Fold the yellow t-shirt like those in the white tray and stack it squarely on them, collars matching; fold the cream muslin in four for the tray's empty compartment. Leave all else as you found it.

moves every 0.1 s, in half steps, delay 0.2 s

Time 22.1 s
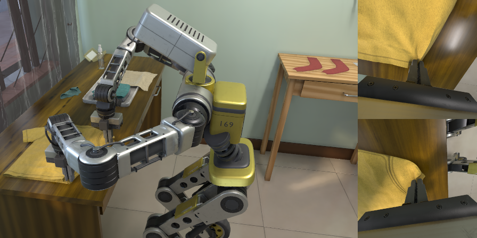C531 R441681499500600500599500488003e462592559 L419681444500600500599500488004e461617385

R526500498 L524500496
R526500496 L524500496
R526500496 L526500498
R526500498 L526500498
R524500498 L526500496
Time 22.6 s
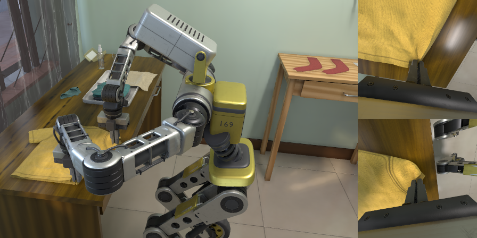C531 R447681498500600500599500488003e462591559 L425680443500600500599500488004e464618383

R524500496 L526500496
R526500496 L526500496
R526500496 L524500498
R526500496 L524500496
R526500498 L526500496
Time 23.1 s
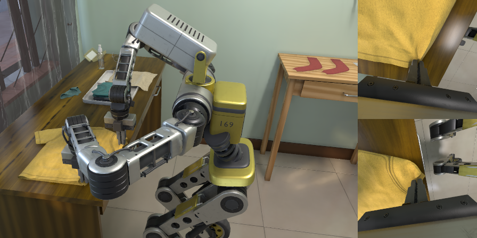C531 R454681497500600500599500488003e463588558 L433680442500600500599500488004e468618379

R526500498 L526500496
R522500497 L522500499
R514500498 L514500498
R506500499
hold
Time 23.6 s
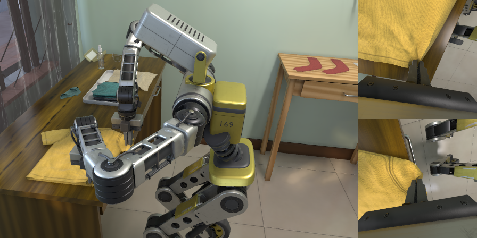C531 R460681496500600500599500488003e464587557 L439680441500600500599500488004e471618377

hold
hold
R498486500499500496500 L500498500499500494500
R496472501501500492500 L498494500498500488500
R490466501501500492500 L496492501498500486500
R486466500499500492500e506494513 L498492500498500486500
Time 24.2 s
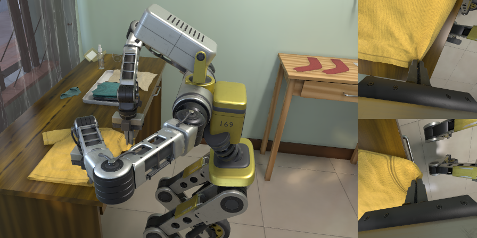C531 R460679496502600500599498488003e464587558 L439680441503600500599497488004e471618377

R482468503499500490500 L496492501498500486500e485490510
R480470503499500490500 L494492501498500486500e484490513
R474472502499500492500 L494494501498500486500e484490515
R470474502499500492500 L496494501498500486500
R468476505499500492500 L494492501498500488500
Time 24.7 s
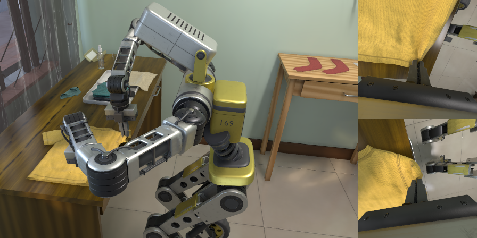C531 R456670497510599499599490488003e465586561 L438678441516599498598484489004e467617380

R466478505499500490500 L492492501498500486500
R462484504499500490500 L492496501498500486500
R460486504499500492500 L490496501498500486500
R460490504501498492500 L492496501500500486500
R458494504501498492500 L492498499500500486500
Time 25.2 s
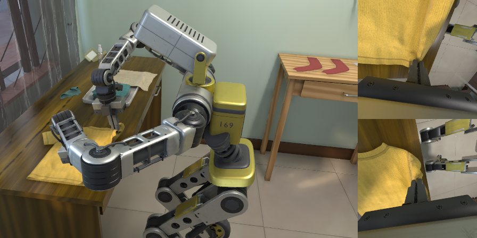C531 R446664498519598498597481488003e463591563 L436676442529596496595471489004e461616385

R458498504499500492500 L490500499498500488500
R458500506499502492500 L490500501498500488500
R460506506499500492500 L492500501498500486500
R460510504499500492500 L492500501498500486500
R460514504499500492500 L492502501498500486500
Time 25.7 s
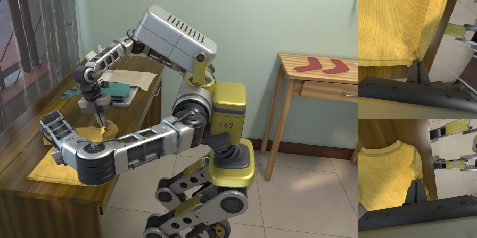C531 R435663499527596497596473489003e460596559 L433676442540591496591459489004e457617390

R464516505499500490500e488524473 L492502501498500486500
R468520505499500490500 L492504499498500486500
R470522502499500492500 L494504499498500488500
R472526502501500492500 L494506501498500488500
R476526504501500492500 L494506501498500486500
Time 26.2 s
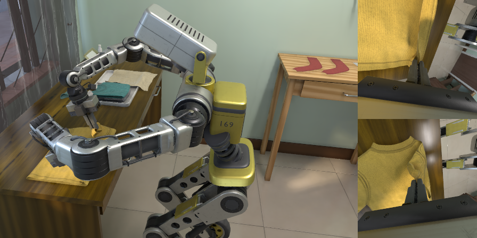C531 R426668500535594496593465489003e457604552 L431676442551586494585448490004e453618395

R482530503499500492500 L496508501498500486500
R484532502499500492500 L498506500498500486500
R490534501499500492500 L498506500498500486500
R494532501499500492500 L500508498498500488500
R496520503 L500506500499500492500
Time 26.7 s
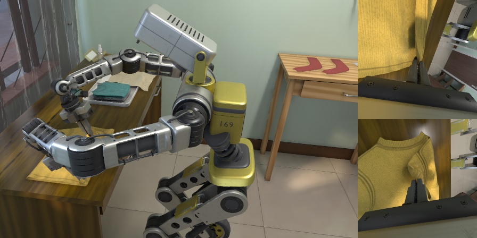C531 R421675501541591496590459489003e456612546 L430678442560579493579439491004e450620399

hold
hold
hold
hold
hold
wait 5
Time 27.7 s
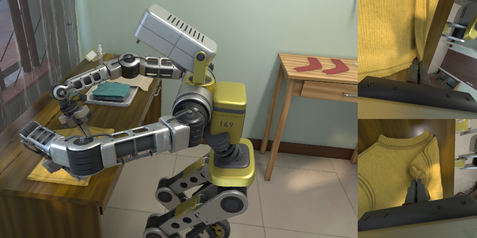C531 R421678501543590495589456489003e455616544 L430679442564576492576435492004e449621401

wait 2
R506500499
R510502499
R512502500
R510502501
R510500501
R510500501
hold
